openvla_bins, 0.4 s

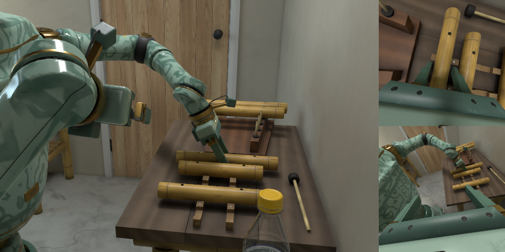R -127 -21 588, 6 10 99, 99 12 -7, 110. L 98 88 1042, 46 85 24, -15 34 -93, 49. Base. Camera 1287, 0 -94 -35

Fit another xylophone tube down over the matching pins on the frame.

128 128 128 128 128 128 255 128 136 131 128 128 128 115 128 128 128
